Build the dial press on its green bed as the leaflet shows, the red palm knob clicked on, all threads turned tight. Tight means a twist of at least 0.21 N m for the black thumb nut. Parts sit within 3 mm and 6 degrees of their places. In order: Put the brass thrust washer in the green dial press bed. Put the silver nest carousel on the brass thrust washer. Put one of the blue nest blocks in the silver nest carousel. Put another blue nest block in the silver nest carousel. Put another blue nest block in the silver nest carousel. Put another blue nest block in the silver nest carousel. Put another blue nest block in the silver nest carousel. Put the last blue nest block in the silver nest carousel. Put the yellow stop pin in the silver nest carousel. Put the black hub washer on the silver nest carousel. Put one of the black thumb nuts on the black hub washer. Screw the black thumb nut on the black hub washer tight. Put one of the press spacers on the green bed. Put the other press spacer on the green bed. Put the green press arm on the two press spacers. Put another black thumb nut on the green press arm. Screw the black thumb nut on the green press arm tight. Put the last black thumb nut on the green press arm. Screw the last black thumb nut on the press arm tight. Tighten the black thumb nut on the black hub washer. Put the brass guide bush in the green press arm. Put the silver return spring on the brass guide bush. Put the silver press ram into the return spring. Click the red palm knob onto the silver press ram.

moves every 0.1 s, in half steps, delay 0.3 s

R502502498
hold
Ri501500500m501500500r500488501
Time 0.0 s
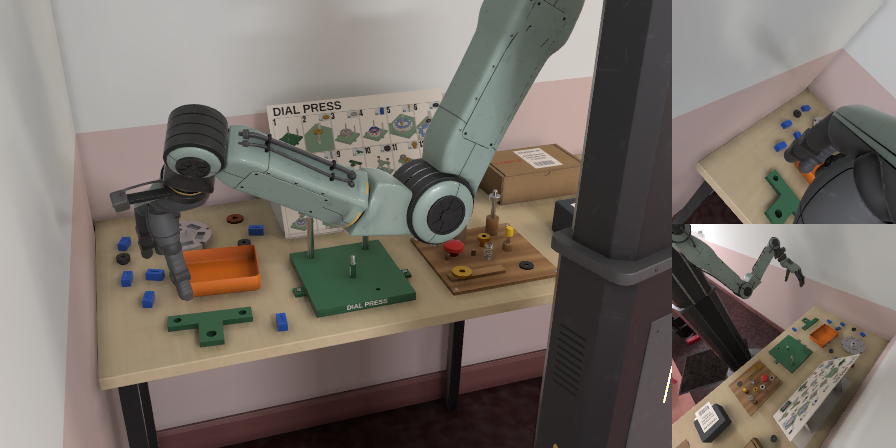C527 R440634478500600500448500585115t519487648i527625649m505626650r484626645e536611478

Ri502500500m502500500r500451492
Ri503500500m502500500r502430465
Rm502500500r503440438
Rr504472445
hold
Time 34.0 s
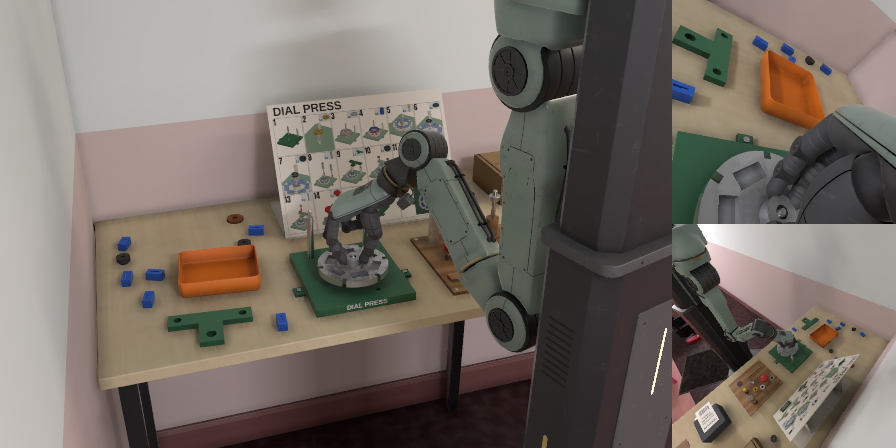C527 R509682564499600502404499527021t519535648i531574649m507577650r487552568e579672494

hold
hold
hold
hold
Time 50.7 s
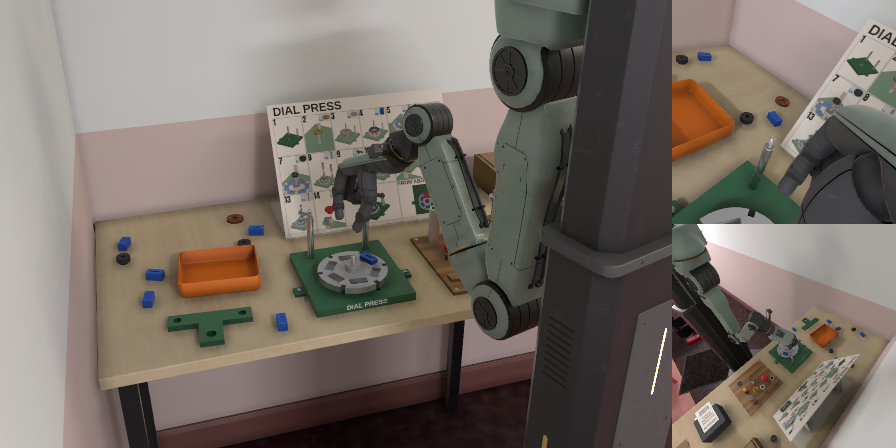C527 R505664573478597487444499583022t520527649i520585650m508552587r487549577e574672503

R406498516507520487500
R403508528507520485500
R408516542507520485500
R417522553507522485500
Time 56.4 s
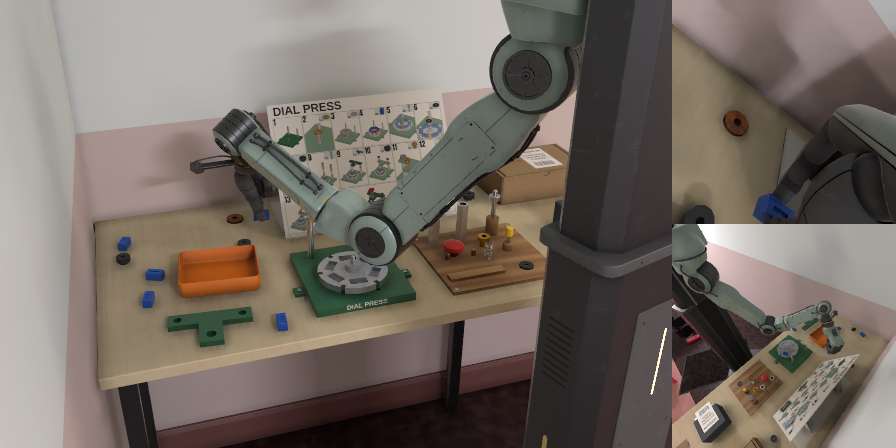C527 R461677608520598502495500600003t519540648i522571650m508553578r487550570e525652531

R603494469498492498500
R596502456500492498500
R589510444500492498500
R570516432498492498500
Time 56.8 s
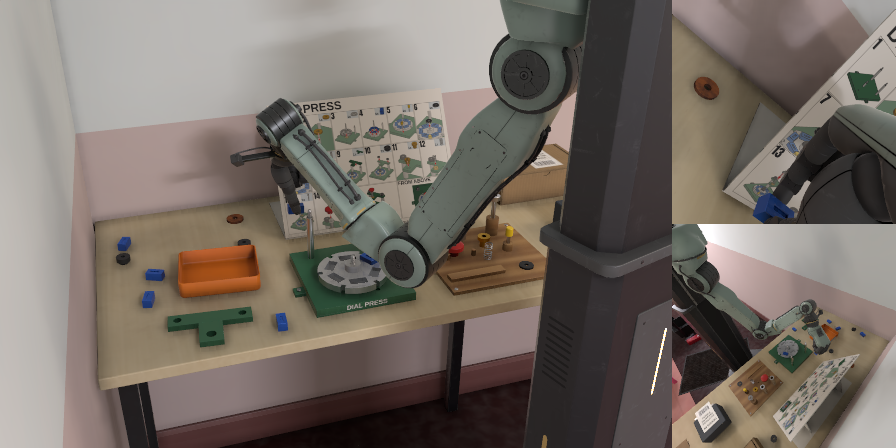C527 R482671602520598502489500599004t519540648i522571650m508554576r487551568e538661525

R549518424498492498500
R530518428500494498500
R517518439500496498500
R510516455498496498500
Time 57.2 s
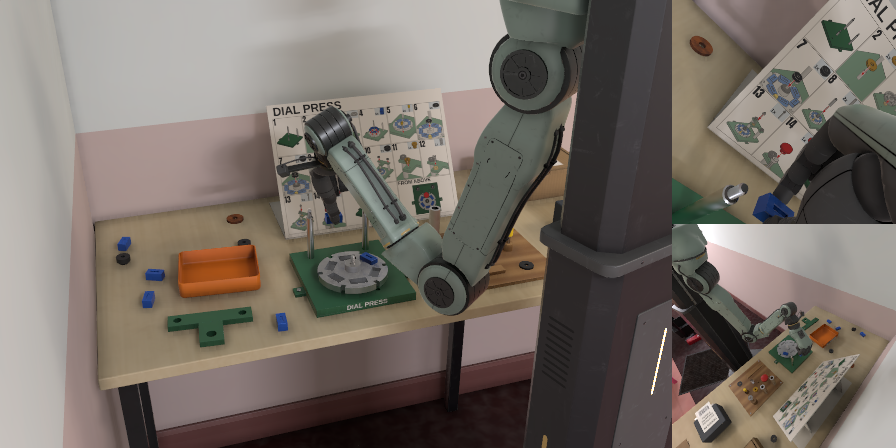C527 R500672590519598504482500598004t520540648i522571650m508554576r487551568e555668515

R509514471
R505510484
hold
hold
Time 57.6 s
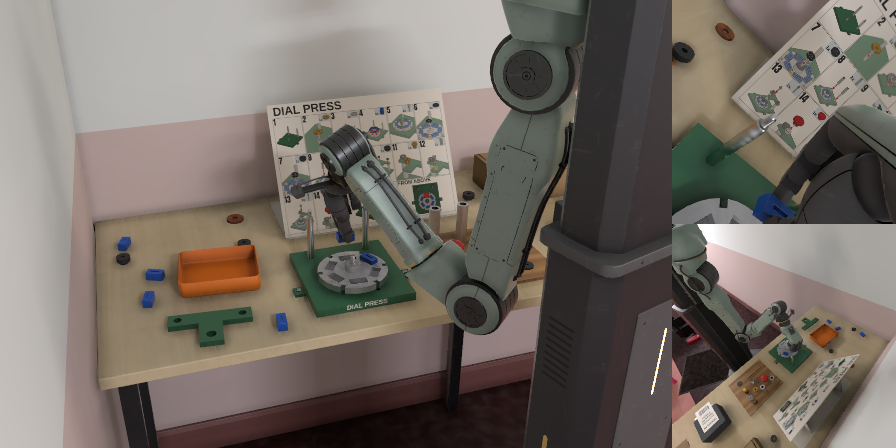C527 R505675577520598505478500598004t520540648i522571650m508554576r487551568e564671506

hold
hold
R500502496
R498502496
R498502496
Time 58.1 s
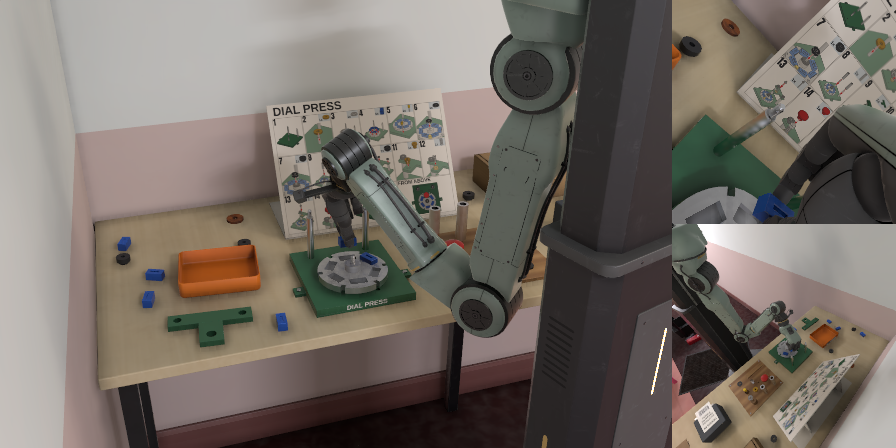C527 R506676576520598504478500598004t520540648i522571650m508554576r487551568e565671505

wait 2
R500518496502506500500
R500532496502510500500
R500532498
R500524498
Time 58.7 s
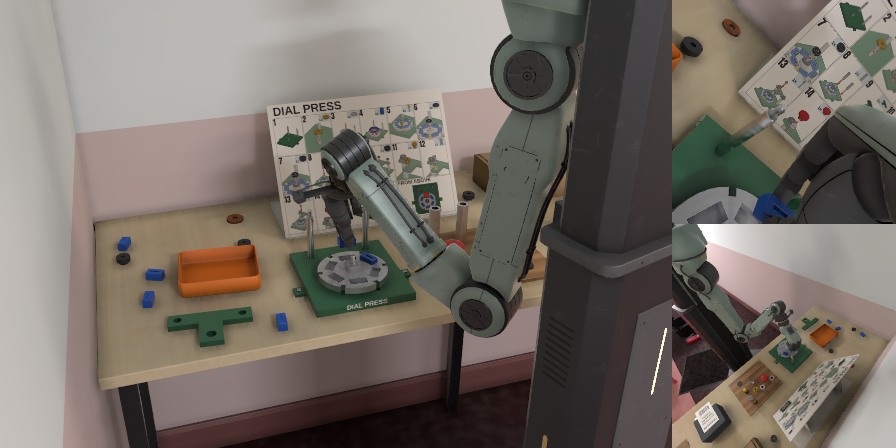C527 R505677576520598504478500598004t520540648i522571650m508554576r487551568e565671505

R502518496
R502510496t503515496i501487496
R500508498
R498508498500502500500
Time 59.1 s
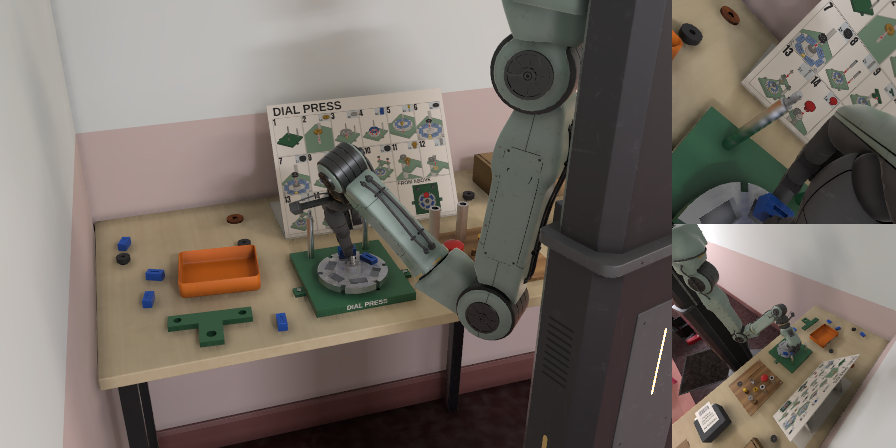C527 R505683576521598504482500598004t520540648i522571650m508554576r487551568e568672503

hold
hold
Rt503510497i502489497
Rt501504499i501496499
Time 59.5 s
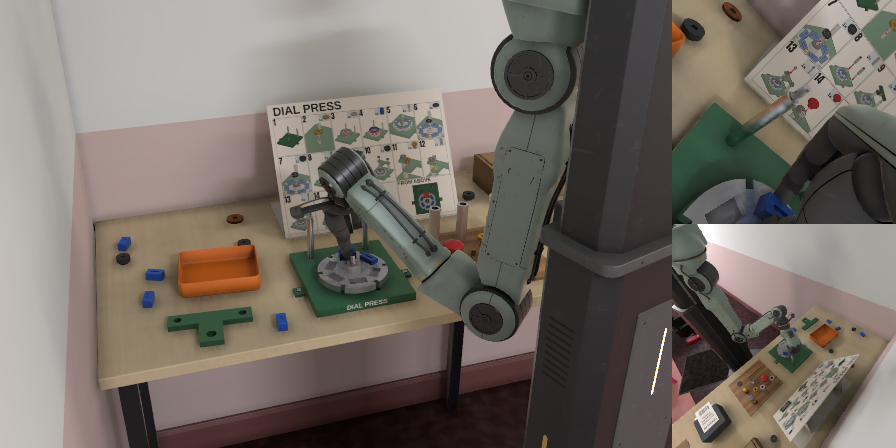C527 R506684576521598504483500599003t520540648i521572650m508554576r487551568e569672503

Rt500499500i500501500
hold
Rt500499500
Rt500499500i499501500
Rt500497500i499503500
Rt500496500i499504500
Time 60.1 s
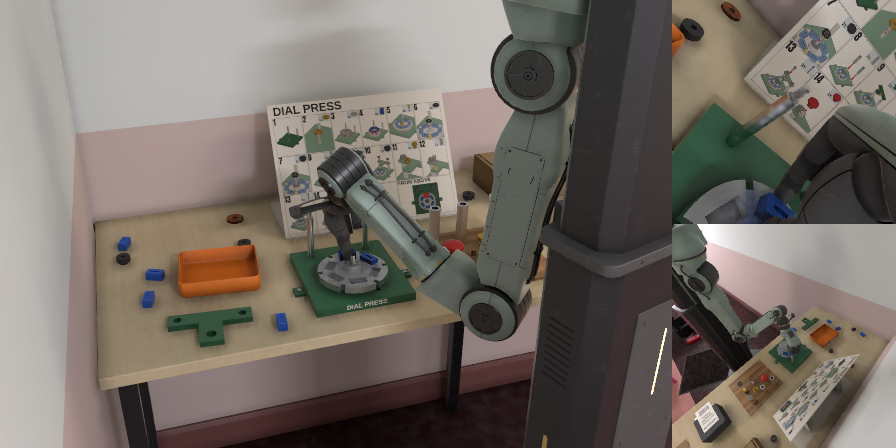C527 R505684575520598504483500599006t519539649i521573650m508554576r487551568e569672503

Ri499504500
Rt501496500i500504500
Rt501495500
Rt501495501i500503500
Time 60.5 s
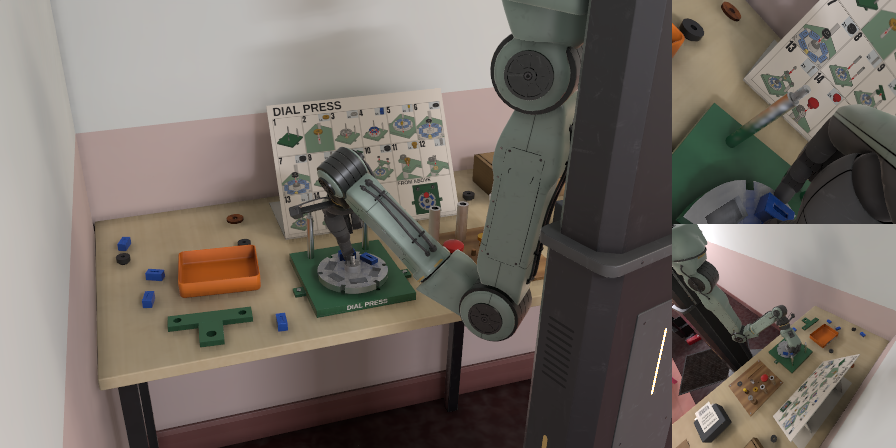C527 R505684576520598504483500599007t519538648i521575650m508554576r487551568e569672503

Ri499503500
Rt500503500i500496499m500499513r500497511
Rt501514496i502484496m500499510r500498509
R502502496t501519494i503479494m500500502r500499505
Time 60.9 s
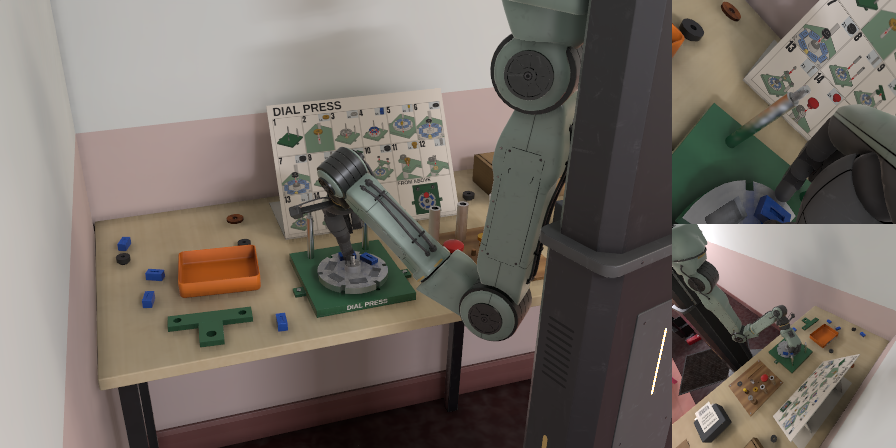C527 R505684576520598504483500599010t520537648i521578650m508554576r487551568e569672503

R500492498t501511497i502489497m500500501r500500501
R500478498502498500500t500499500i500501500m500500503r500499502
R498466496500494500500t500486503i498513503m500500503r500499504
R491454493500488502500t499485503i497515503m500500503
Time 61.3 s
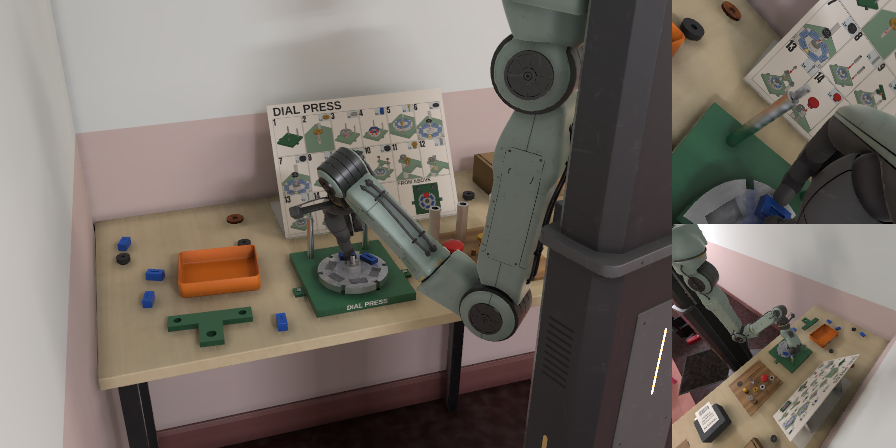C527 R506684575521598504483500599001t520542647i522570648m508553583r487549576e569672503

R472454481500480502500m500500503
R455460468500474502500
R439470458498468504500i500501500
R428478453497466506500
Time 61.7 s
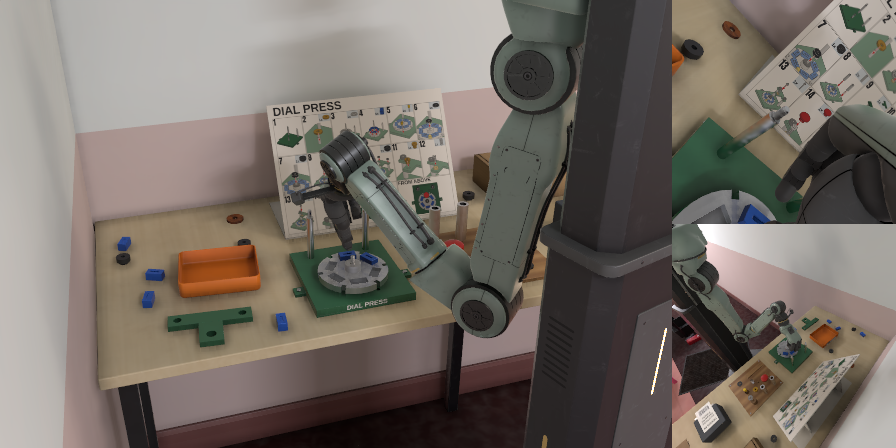C527 R504676575519598505476499597012t520534648i520579650m508552587r487548579e565671505

R424482453497466506500
R422488455496466504500
R420492457496466504500
R419494459495466506500
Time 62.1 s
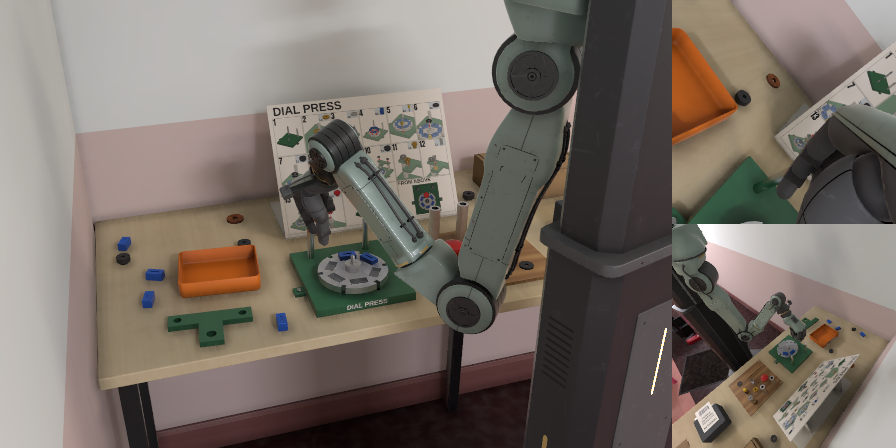C527 R489669566515599509453499588015t519532648i520580650m508553590r487548580e559670507

R419498465495466506500
R417500467495466506500
R414502470495466506500
R414504474495464506500
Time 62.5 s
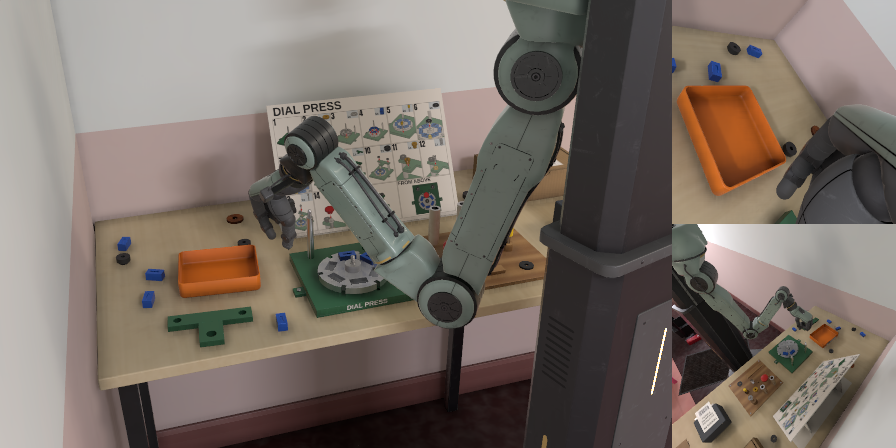C527 R471667558510599509432500573015t519532648i520580650m508553590r487548580e551668508

R414506478496466504500
R413508482496466504500
R411510486493466505500
R413512490493466505500
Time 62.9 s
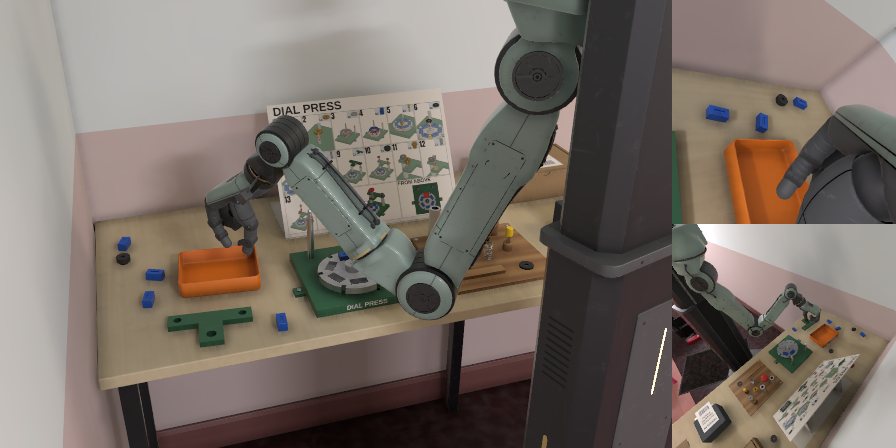C527 R451667552505600508415500552015t519532648i520580650m508553590r487548580e542665510

R412516492496466504500
R414518494496466504500
R420522499494468503500
R428526502494472503500
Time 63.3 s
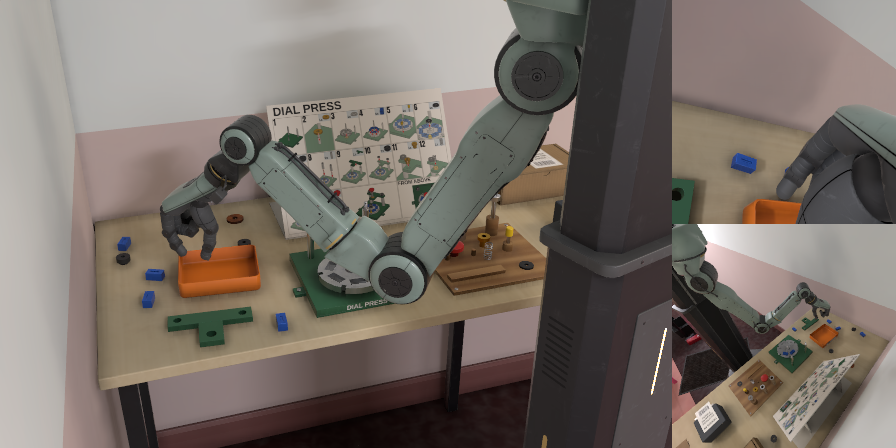C527 R431669550502600505404501528015t519532648i520580650m508553590r487548580e531660515

R444530501496476504500
R462530501498480502500
R478526500498488502500
R492520499498492502500
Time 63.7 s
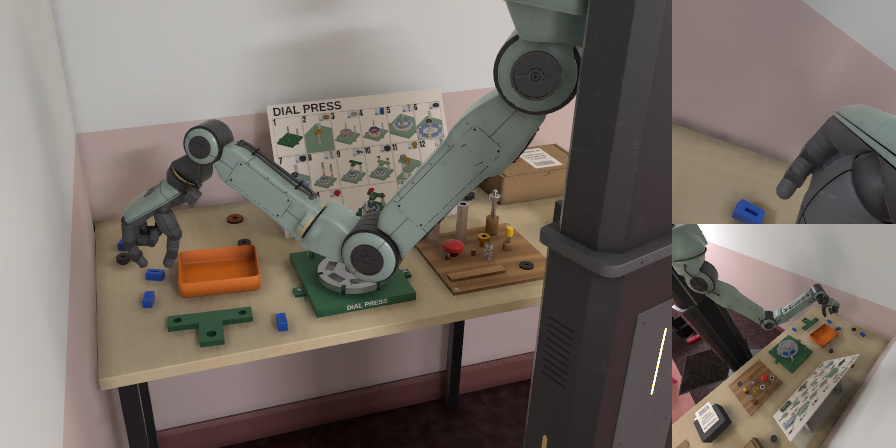C527 R414674550501600501400501505015t519532648i520580650m508553590r487548580e520652520

R500512500
R502504500
hold
hold
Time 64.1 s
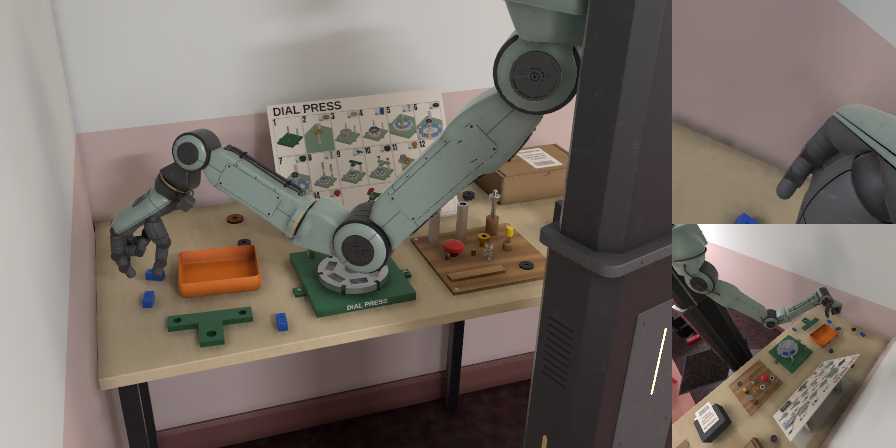C527 R409679550501600500400501495015t519532648i520580650m508553590r487548580e516649522

R500520498
R500538498
R502550498
R502552498
R502544496
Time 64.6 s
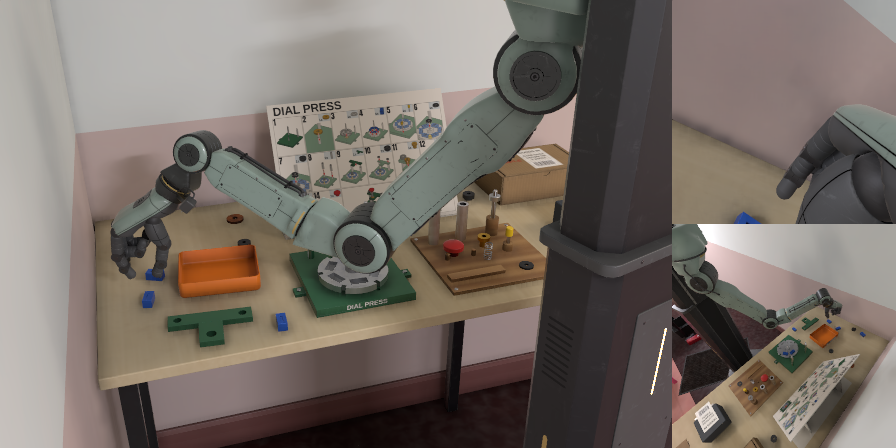C527 R409681550500600500400500495015t519532648i520580650m508553590r487548580e517650522

R502530496
R502514498
hold
R500500498
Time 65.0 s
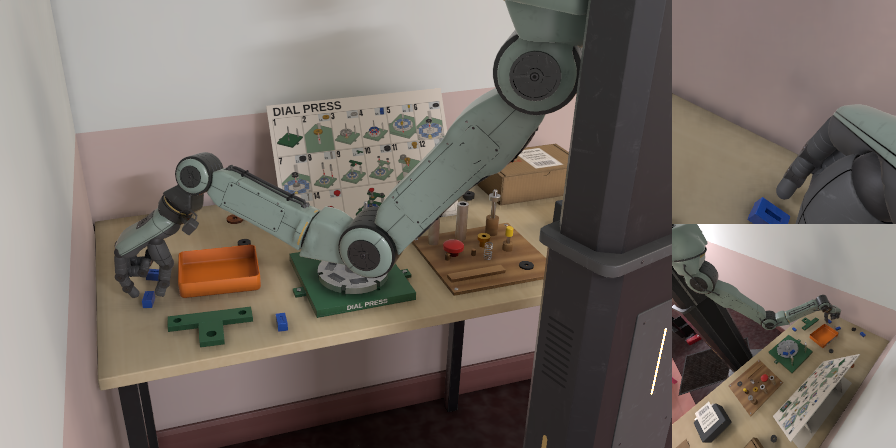C527 R409691550500600500400500495015t519532648i520580650m508553590r487548580e519651522

hold
Rt500501500
Rt500504500i500497500
hold
Rt500504500i500497500
Rt500503500i500496500
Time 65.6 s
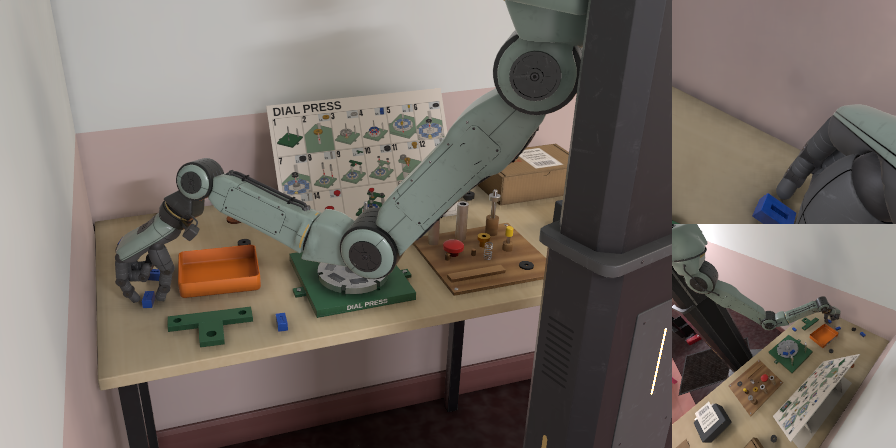C527 R409693550500600500400500495015t519532648i520580650m508553590r487548580e519652521

Rt500503500
Rt500503500i500496500
Rt500503500i501496500
Rt500503500
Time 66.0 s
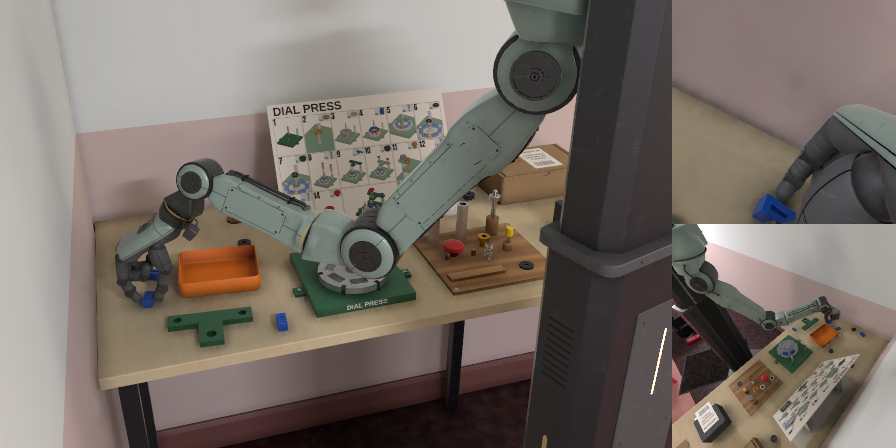C527 R409693550500600500400500495009t520537648i521577650m508553590r487548580e519652521

Rt500502499
Rt501507498i501493498m500500497r500501497
Rt501513496i501487496m500499496r500500496
R502498496t501513496i502486495
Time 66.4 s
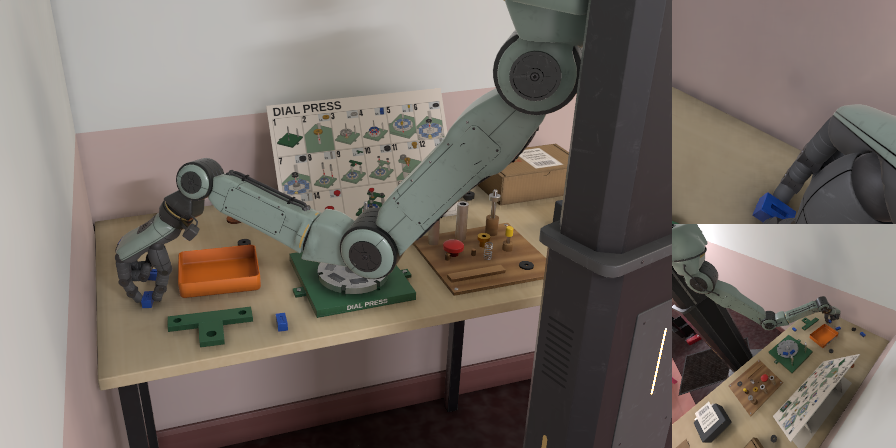C527 R409693550500600500400500495005t520539649i521574650m508553590r487548580e519652521

R502488496t501514496i502486495m500500496r500500497
R502474498m500500496r500500497
R508460497500502500500i502487496m500500496r500500497
R518452496500504500500m500500496r500501497
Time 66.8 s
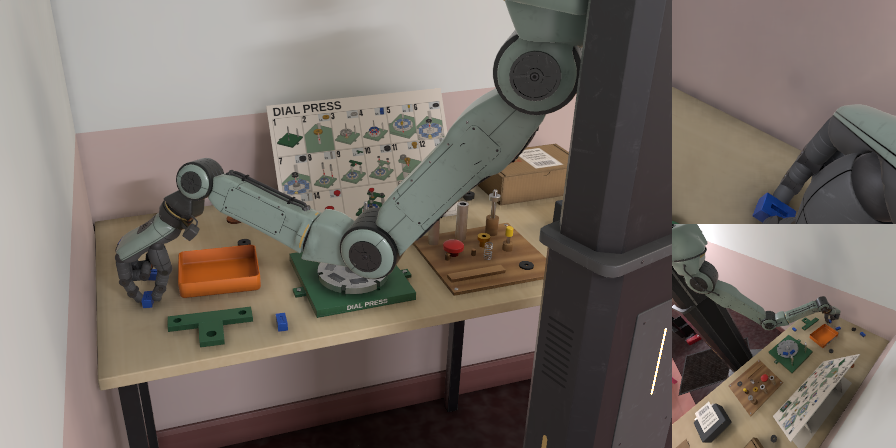C527 R409693550500600500400500495003t519540648i521572650m508552586r487548576e519652521

R541454494500506500500m500500496r500501497
R565460492500508500500
R585468491500510500500t502514496m500500497r500501497
R595474492500510498500
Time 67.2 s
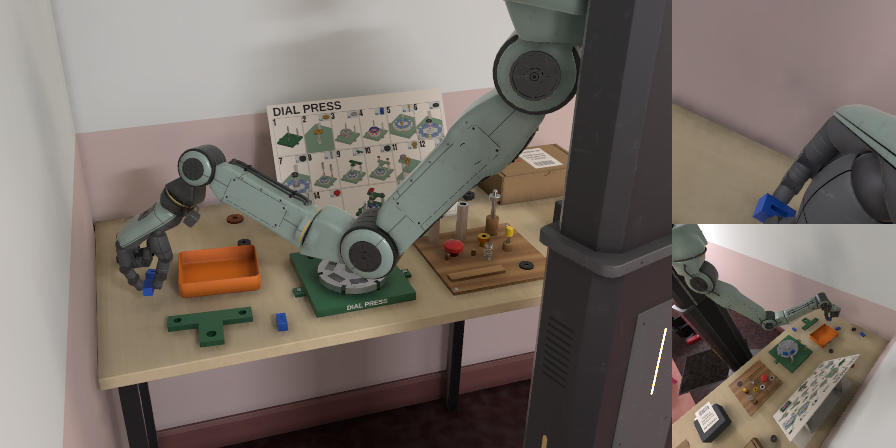C527 R411684550500600500400500497003t519540648i521572650m508552581r487549572e520652521

R599484495500510496500m500501498r500501498
R600488499500510498500r500502498
R602492505498510498500
R601494511498508496500
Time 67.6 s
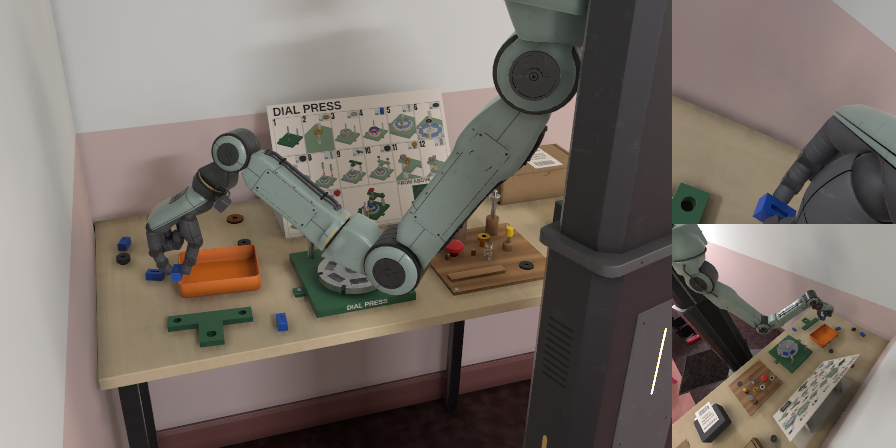C527 R428676548499600500400499504002t519541648i521572650m509552577r487550569e531659518

R601496517500508496500
R599500519500510498500
R596502525500510498500
R596504531500510496500
